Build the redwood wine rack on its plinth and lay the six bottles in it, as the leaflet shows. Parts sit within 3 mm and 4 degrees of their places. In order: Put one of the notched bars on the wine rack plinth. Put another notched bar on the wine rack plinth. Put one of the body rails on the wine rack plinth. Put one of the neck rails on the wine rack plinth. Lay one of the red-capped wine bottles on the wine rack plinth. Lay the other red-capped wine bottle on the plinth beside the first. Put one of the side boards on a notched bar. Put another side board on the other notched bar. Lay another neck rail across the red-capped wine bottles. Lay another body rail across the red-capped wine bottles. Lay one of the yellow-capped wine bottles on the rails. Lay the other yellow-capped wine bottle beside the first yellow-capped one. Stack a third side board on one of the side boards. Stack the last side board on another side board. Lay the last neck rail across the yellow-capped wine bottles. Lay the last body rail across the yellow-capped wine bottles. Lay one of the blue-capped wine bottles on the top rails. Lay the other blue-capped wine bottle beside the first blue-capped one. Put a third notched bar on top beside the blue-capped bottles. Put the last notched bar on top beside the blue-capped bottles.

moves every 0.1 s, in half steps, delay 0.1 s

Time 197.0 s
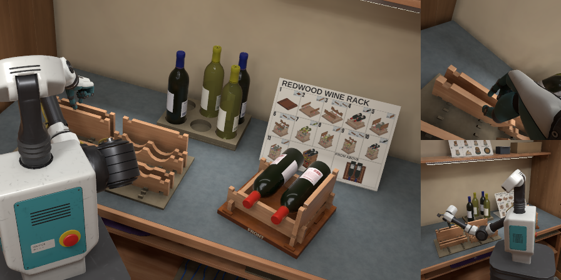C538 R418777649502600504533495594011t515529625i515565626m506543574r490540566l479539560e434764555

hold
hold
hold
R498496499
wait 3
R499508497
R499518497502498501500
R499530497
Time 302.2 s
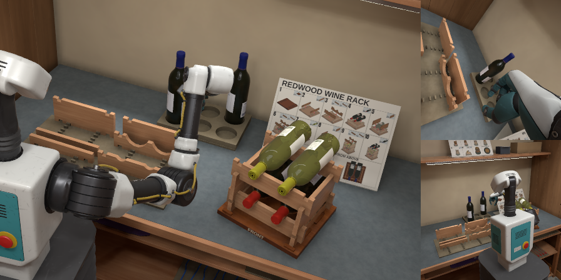C538 R517744609502599517463485592010t515529624i516565625m506543574r490540566l479539560e504756530

R443556546496536517500
R444556547496536517500
R444556547494536516500
R444554547493536517500
R443556546493536517500
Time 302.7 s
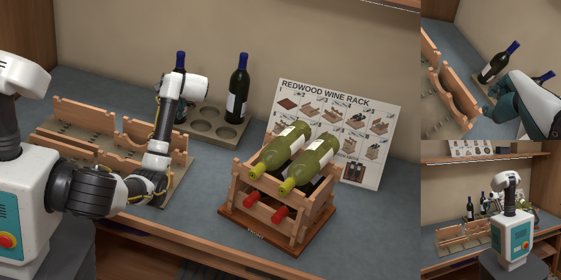C538 R504758621492599513493486599010t515529624i516565625m506543574r490540566l479539560e485764535

R443556546496536517500
R444556544496534517500
R448550542496532514500
R455542535497528512500
R465532527498522511500
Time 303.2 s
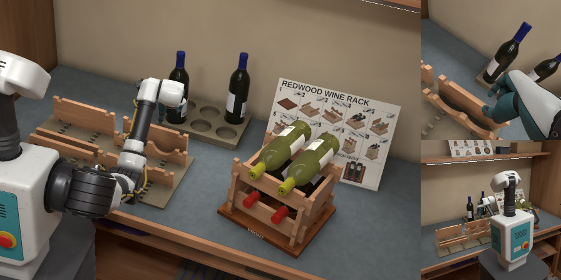C538 R491772632481597512523492597010t515529624i516565625m506543574r490540566l479539560e469766538

R478518514
R491506506499506502500
R498496499
hold
hold
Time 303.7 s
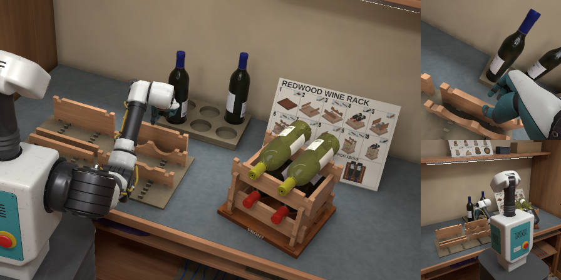C538 R486777636478597513534495594010t515529624i516565625m506543574r490540566l479539560e464766539

R497508498
R498518499
R498530499502498501500
R499532497
R498532496
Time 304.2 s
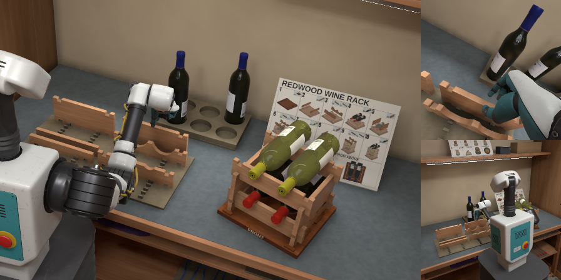C538 R486780636478597513533495594010t515529624i516565625m506543574r490540566l479539560e464767538

R498526499
R498516499
hold
hold
R497496498
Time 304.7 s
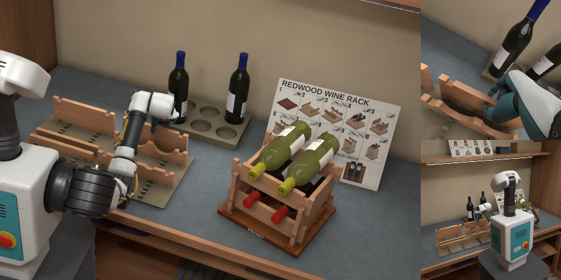C538 R486786636478597513533495594010t515529624i516565625m506543574r490540566l479539560e464769536

hold
Rt500504500i500496500
hold
Rt500504500i500496500
Rt500504500i500495500
hold
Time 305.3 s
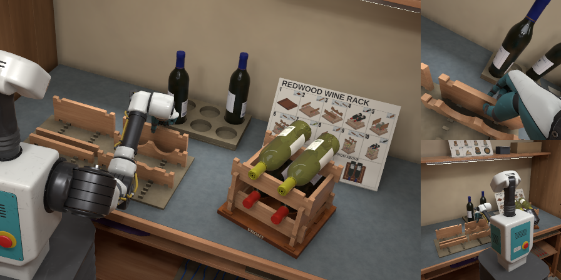C538 R486786636478597513533495594004t515533624i516561625m506543574r490540566l479539560e464769536

Rt500504500i500499500
Rt500503499i501496499l500500499
Rt500507497i501492497m501500498r500501498l500501498
Rt500508497i501489496m501500497r500500497l501500497
Rr500500497l501501497
Rt501510497m500500497r500500497
Rm500500497r500500497l501501498
